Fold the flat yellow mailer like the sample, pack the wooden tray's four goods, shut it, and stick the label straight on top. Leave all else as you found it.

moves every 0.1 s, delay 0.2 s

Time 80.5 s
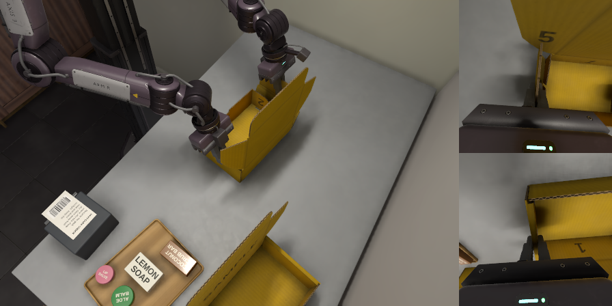C560 R499695352527593476566499575009e395631380 L540685402523595480434500424003e479634490

L499499499499499500540
L500499500499499500540
L500499500500500500540
L499499501500500500527
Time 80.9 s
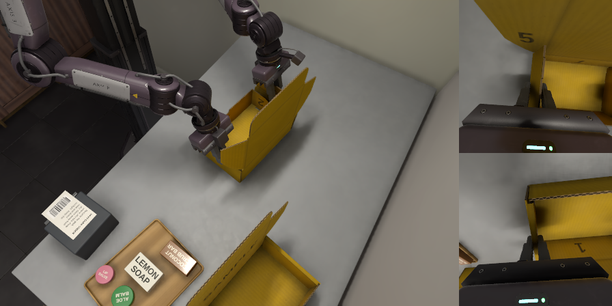C560 R499695352528593477566499575009e395631381 L538684398523595480435500424028e482633489

L499500501
hold
hold
L498500498
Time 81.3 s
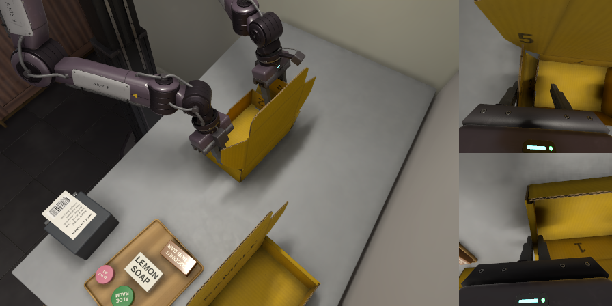C560 R499695352528593477566499575009e395631381 L538684399524595480435500424063e482633489

L488501487
L478502476499500500500
L475506470497500498500
L477512468495500494466
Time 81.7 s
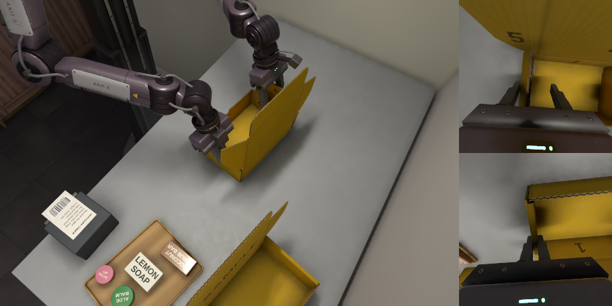C560 R499695352527593476566499575009e395631381 L534685394524595480435500424063e483633488

L484518473493501491500
L493524483492501489500
L504525496492501488500
L513522507492501486500
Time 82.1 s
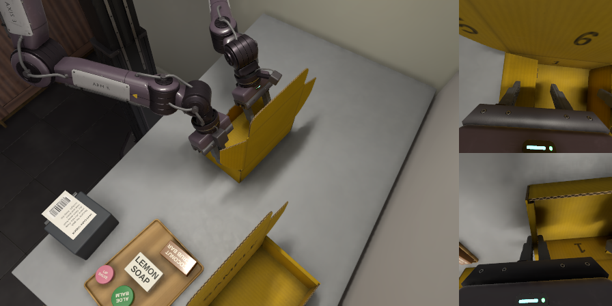C560 R498695352527593476567499575009e395631380 L526690383533590473435502424063e489633484

L519515514492501485500
L521509517493501487500
L515504512496501492500
hold
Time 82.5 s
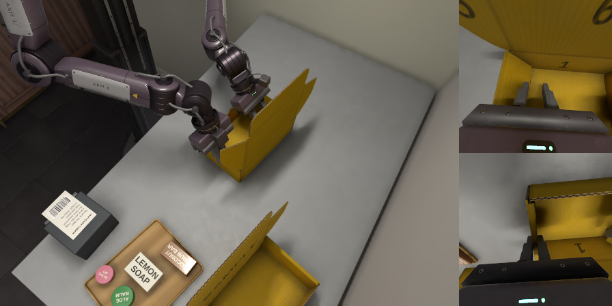C560 R499695352528593477567499575009e395631381 L532699385551578463435507425028e492632488

hold
L501499501
L502499502500500499500
L508500504500501495500
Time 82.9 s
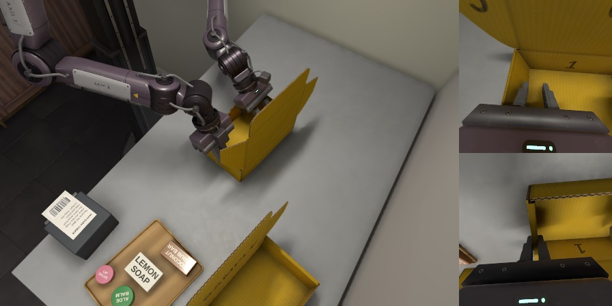C560 R499695352528593477567499575009e396631381 L535699387554575461434508425028e493632491

L516500506500503490500
L517501507502502491500
L515503508503500494500
L510509508
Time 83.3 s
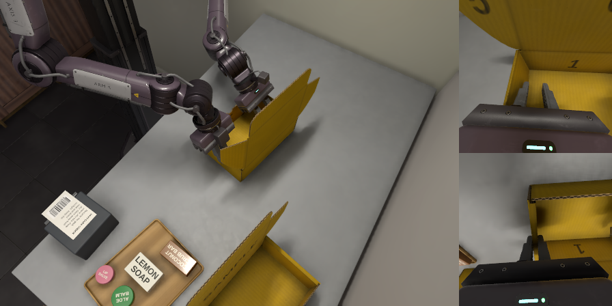C560 R500695353528593477567498574009e396631381 L537700388558570460433514427027e494631492

L508514508500499497500
L507507508500499497500
L508499508500500497500
L508497506
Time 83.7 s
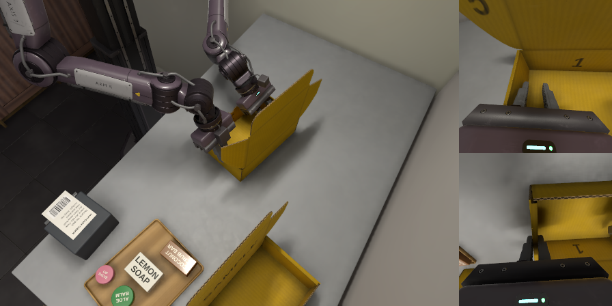C560 R500695354528593477567499574010e396631381 L539701389561569462434519428028e495632490

hold
hold
L506499505499500499500
hold
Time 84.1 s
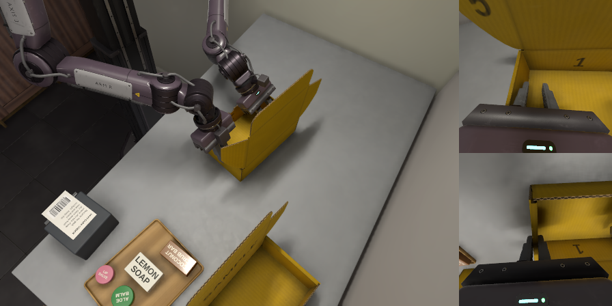C560 R500695353528593477567498574010e396631381 L539701389562569463434520428027e495632490

hold
L506507506499500498500
L505514507500500498500
L503519508
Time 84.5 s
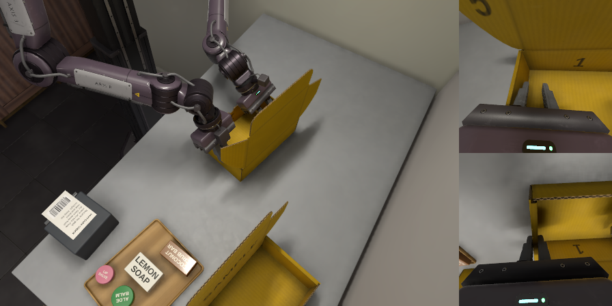C560 R500695353528593477567498574010e396631381 L539701389562569462434520428027e495632490

L502524510500499498500
L503522510500499499500
L503520510
L504513509
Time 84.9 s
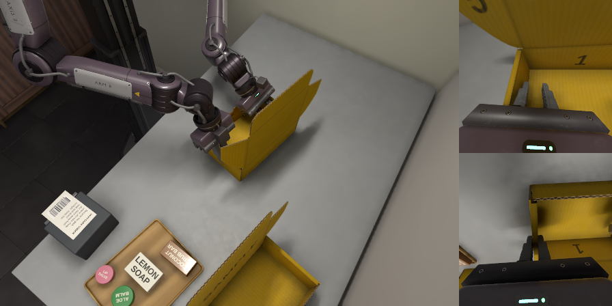C560 R500695354528593477567499574010e397631381 L539703389563568463433523429027e494632488

L505506507
L505504506
hold
hold
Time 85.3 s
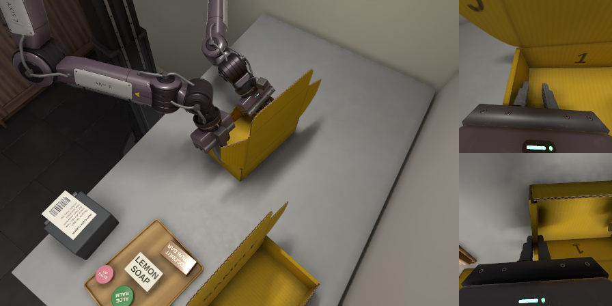C560 R500695353528593477567499574010e396631381 L539703389562570464433523430027e495632489

L501496501496498502500
L497490496496498506500e502498505
L491490491497498512500
L485494488499498517500
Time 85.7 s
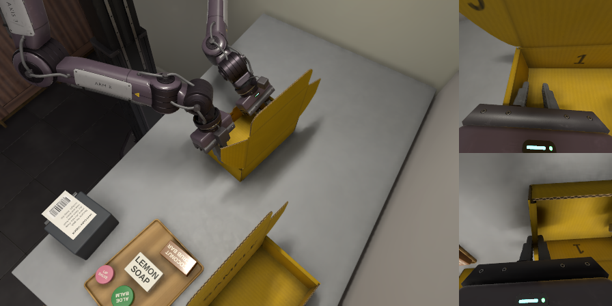C560 R500695353528593477567499574010e396631381 L538702389561571464433521428028e494632489

L487497492500499512500
hold
hold
L500499500500500500500
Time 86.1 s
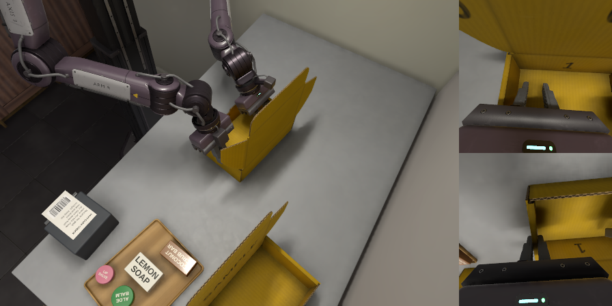C560 R499695352528593477566499575009e395631381 L534700385547581465433507426029e492632489

hold
hold
L499479500499504500540
L501459501497508500540
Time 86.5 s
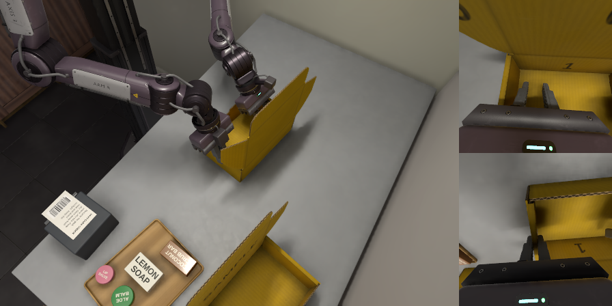C560 R499695352527593477566499575009e395631381 L534700385547581465433507426029e492632489

L508455507497510500540
L516460513498510501540
L523465517498510501539
L528470520497510500500
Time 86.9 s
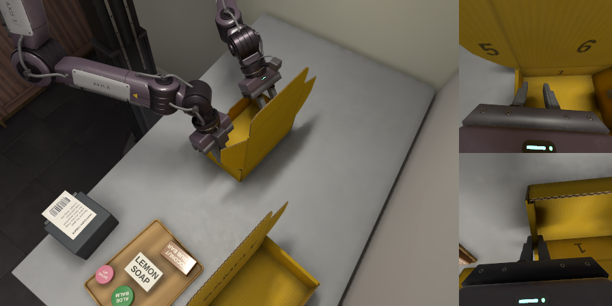C560 R499695352528593477566499575009e396631381 L536684387542580457424504435038e494631496

L530473521497510500500
L530477518497509500500
L525497502498509500500
L517515485498509501500
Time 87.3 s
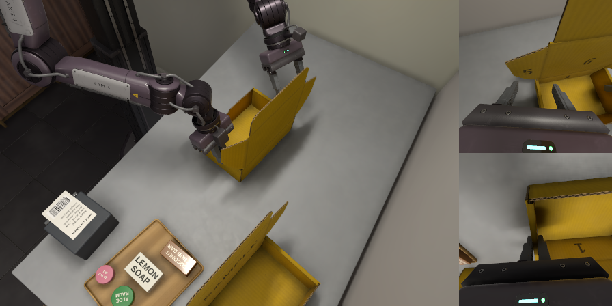C560 R499695352527593477566499575009e396631381 L549671395534578448416501446070e488630503

L505514481498506501500
L493504487499502500500
L483499500
L476499509500498499500
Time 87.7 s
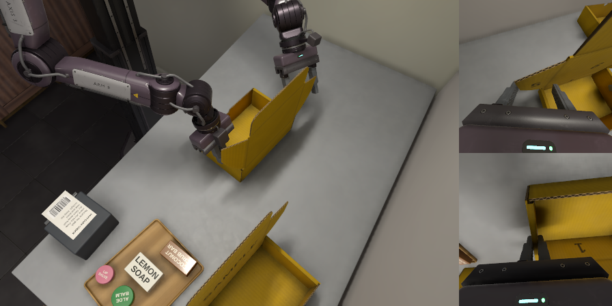C560 R499695352527593477566499575009e395631381 L555674390528577442410499456070e490632496

L471500508500494500500
L468500503500490500500
L468500495500488500500
R500502503501499500517 L472504490500488501500
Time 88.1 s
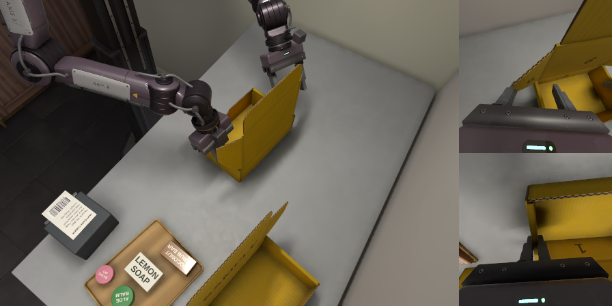C560 R498696352527593476567500575009e395631380 L546674393533576444414500449071e486631502

L479523495500493501500
L488538506500498500474e501499504
L497522525501499501500e498495519
L505497541502499502500
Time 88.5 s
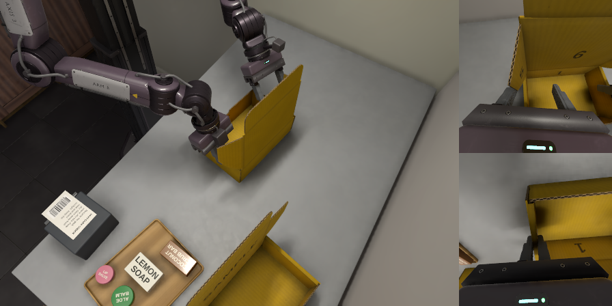C560 R498696352527593477566499575014e395631381 L535680391540577450422500438070e485630504

R499499502 L515483545502499502500
R499496501 L523481542503499502500
R499478500 L529481538503499502500
R498461499 L531481536503499502500
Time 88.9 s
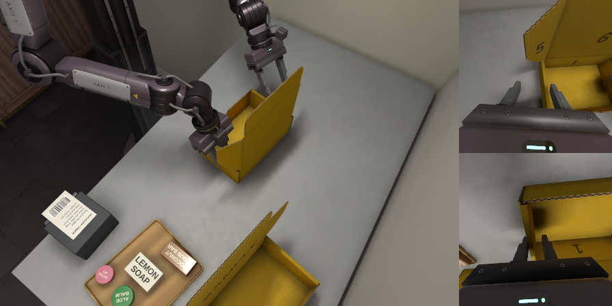C560 R499696353527593477566499575026e395631381 L539681405539579452422500437060e483627515

R491459499 L530481535503499502500
R485467499 L527482534503499502500
R488482499 L516489522
L504496508501500501500
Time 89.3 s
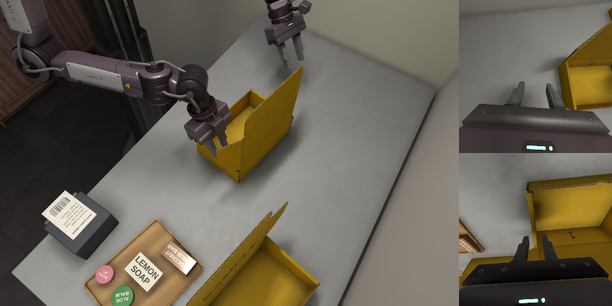C560 R496681352527593477566499575026e394632385 L554671423537582457424500436045e479626517

hold
L499500498500500500500
hold
hold
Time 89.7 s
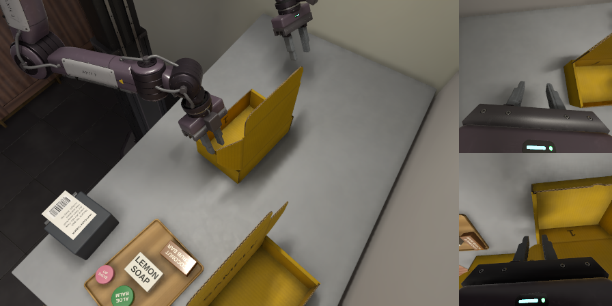C560 R494678352527593477566499575026e392632387 L556669427536583457424500435045e479627515

L498499501
hold
R498499501 L498499500
R498499501 L498499500
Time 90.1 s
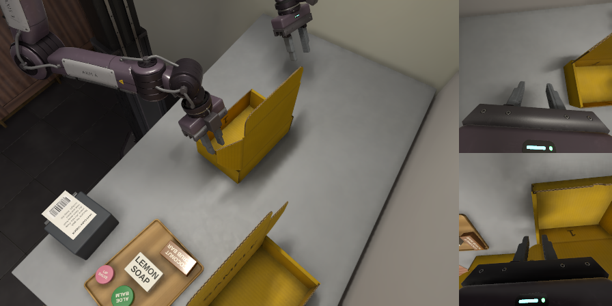C560 R494678352527594477566499575026e392632387 L556670427536583457424500435045e479627515

hold
hold
R481500486500501500500
R463500471500503500500
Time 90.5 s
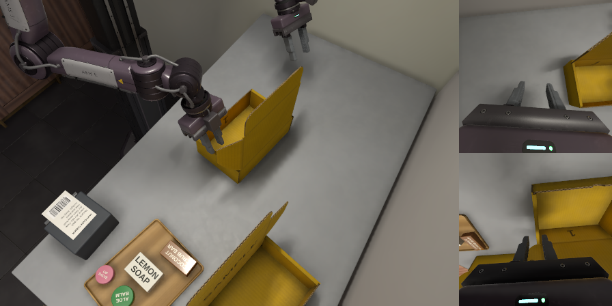C560 R494678352527594477566499575026e392632387 L556669427536583457424500435045e479627515

R458501465501509500500
R461502463502516500540
R465503460502519500540
R469504458502519501540
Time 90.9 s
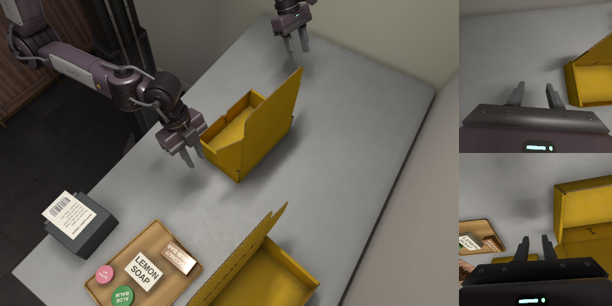C560 R482679342526594476571498570026e387632395 L556669427536583457424500435045e479627515

R473505456502518501540
R475506455502518501540
R476506454501518501539
R476506454501519501500
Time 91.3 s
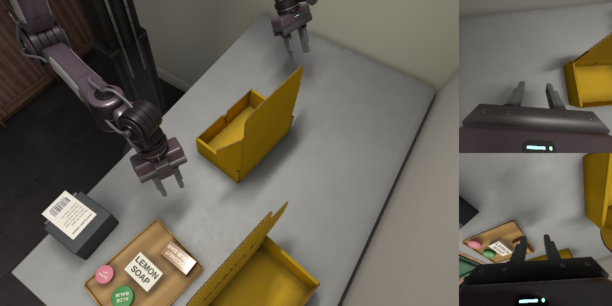C560 R467681321517595474589497545041e392633398 L556670427536583457424500435045e479627515

R476505453502519500500
R477505454502518500500
R477506455502518501500e509494467
R477506455501518501500
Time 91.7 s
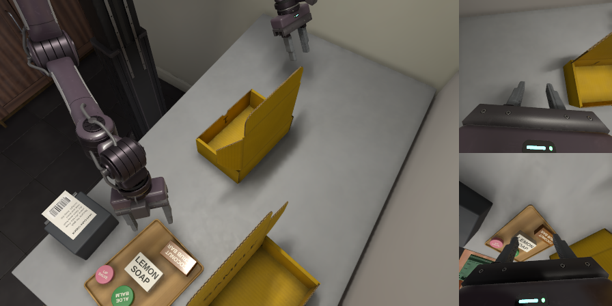C560 R456684300509596473598496517073e399633390 L556669427536583457424500435045e479627515

R476506454501518501500
R477506455502518500500
R477505455501515500500
R479505458501511501500
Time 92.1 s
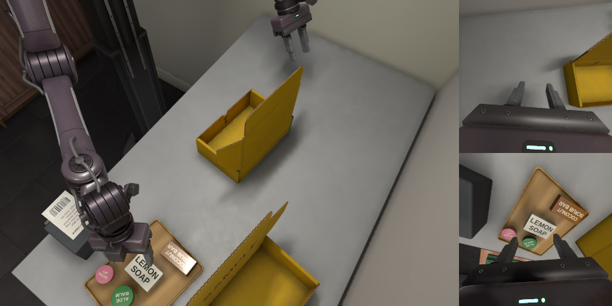C560 R448687282501597475600498493073e403630375 L556669427536583457424500435045e479627515

R487502474500506500500
hold
hold
R500498503
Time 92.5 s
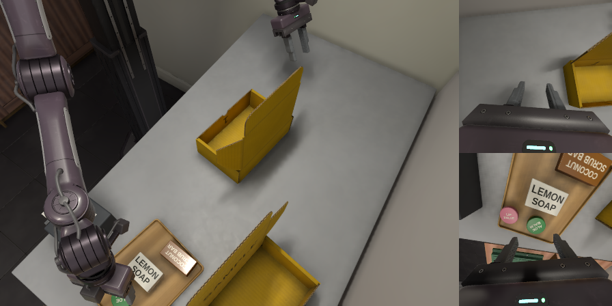C560 R439690264496597477597498475073e408623361 L556669426536583457424500435045e479627515

R500502502
R501519500
R503535499500500501481
R502537500
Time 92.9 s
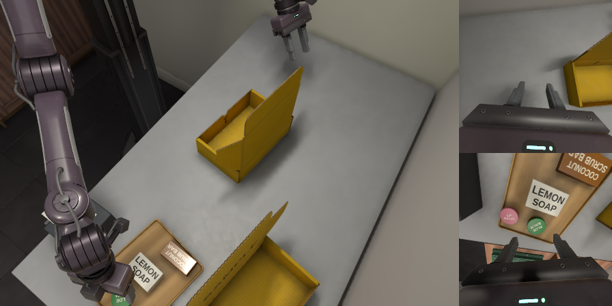C560 R440691265496597476597498476073e408623361 L556669427536583457424500435045e478627515

R501530501
R500516502
R499503502
hold
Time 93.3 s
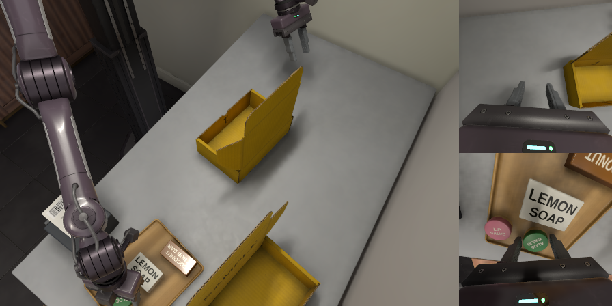C560 R440705264496597477597499476058e411620356 L556669426536583457424500435045e479627515

hold
hold
hold
hold
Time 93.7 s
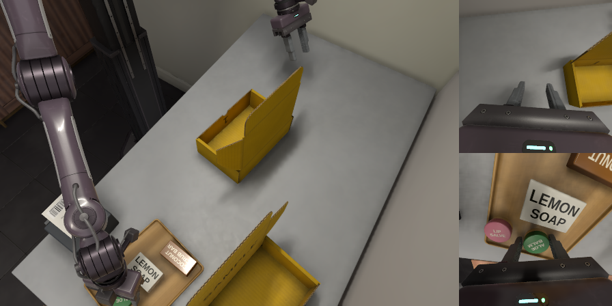C560 R440706264496597476597498476054e411620356 L556669427536583457424500435045e478627515

hold
R500498502
hold
hold
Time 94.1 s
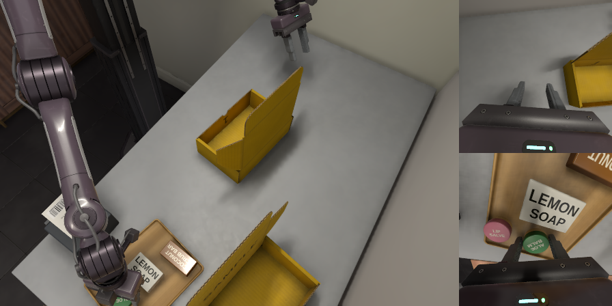C560 R440706264496597476597498476054e411620356 L556669427536583457424500435045e479627515

R500499501
hold
R500498501500500499497
hold
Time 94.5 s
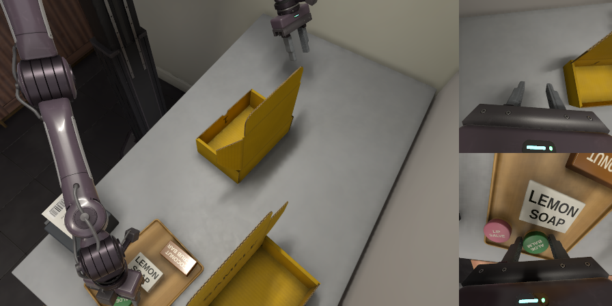C560 R441706264496597476597498476054e411620356 L556669427536583457424500435045e479627515

R499499502500500500500
hold
hold
R500499501500500500497
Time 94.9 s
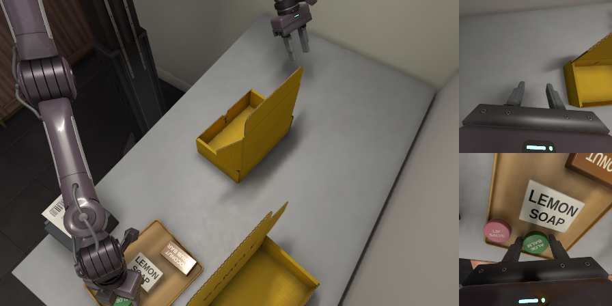C560 R441706264496597477597498476051e411620356 L556669427536583457424500435045e479627515

hold
R500499501500500500497
hold
hold
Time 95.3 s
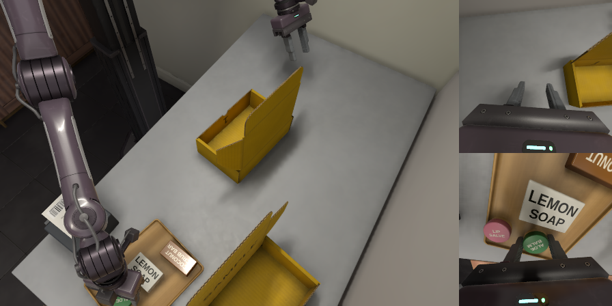C560 R441706264496597477597498476050e411620356 L556669427536583457424500435045e479627515

R499495501
R499476502500499500500
R501457504500497500500
R505452515499493500497
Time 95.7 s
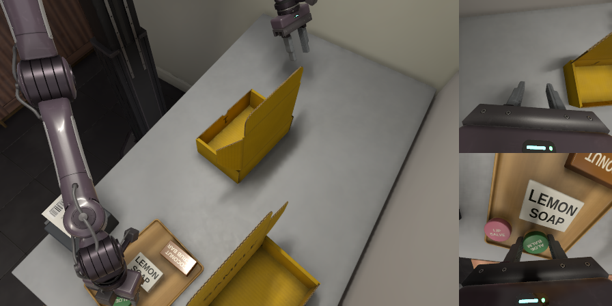C560 R441704264496597477597498476050e411620356 L556669427536583457424500435045e479627515

R510459527499489500500
R516474538500488500500
R520488546500487500500
R522496549500487500500
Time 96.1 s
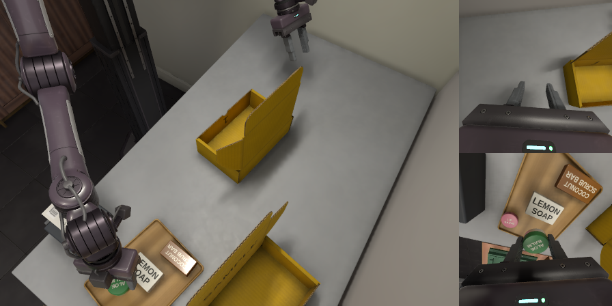C560 R444686272499597475599498488050e406626366 L556669427536583457424500435045e478627515

R522498549500487500500
R523499549500487500500
R522500549500488500500
R521500549500488500500
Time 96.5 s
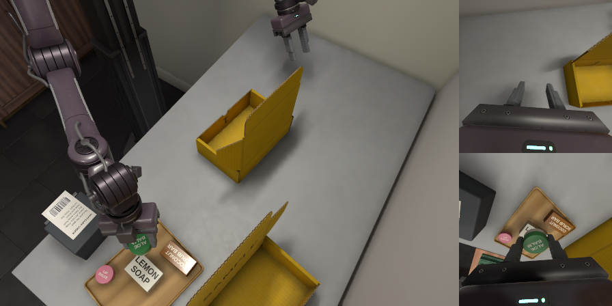C560 R452684290503597475600498505050e403631381 L556669427536583457424500435045e479627515

R521500549500487500500
R522499549500487500500
R522499548500488500500
R523499547501488500500
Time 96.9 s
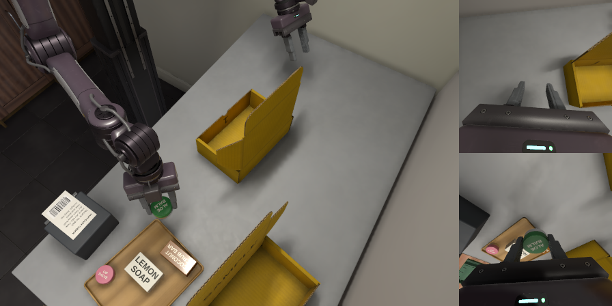C560 R463684315508597476596498527050e397633392 L556669427536583457424500435045e479627515

R526499546501487500500
R530499543500487500500
R534499540500488500500
R537499537500488500500
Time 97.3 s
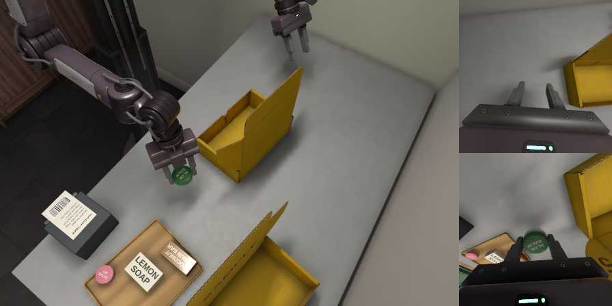C560 R475684336512597478589499545050e391632395 L556669427536583457424500435045e479627515

R539499535500487499500
R540499534500487499500
R541499534500488500500
R542499531500488500500
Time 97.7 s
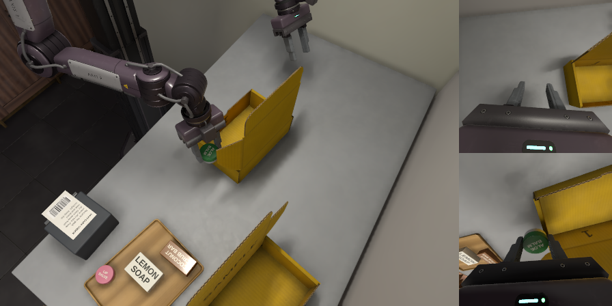C560 R492684352516597480579499561050e395632389 L556669427536583457424500435045e479627515

R545499527500489499500
R547501521500493499500
R545502514e545493492
R527500507
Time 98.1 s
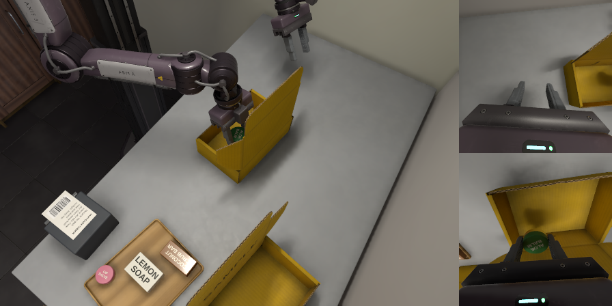C560 R509684363519597483569499572050e409632385 L556669427536583457424500435045e479627515

R508499502
hold
hold
hold
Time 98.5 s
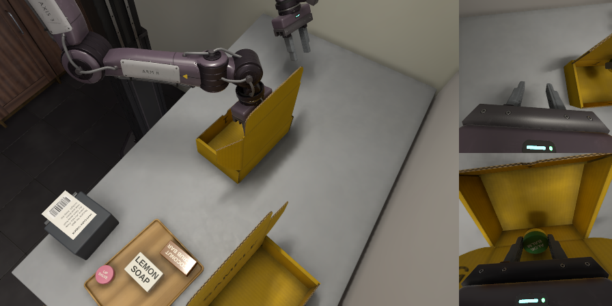C560 R522685367520597483567499574050e421630383 L556670427536583457424500435045e479627515

hold
R499500499
R498500498
hold
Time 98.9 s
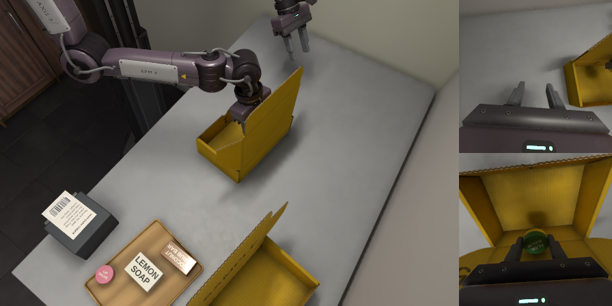C560 R522685367520597483567499574050e421630383 L556669427536583457424500435045e479627515

hold
hold
hold
R500519500
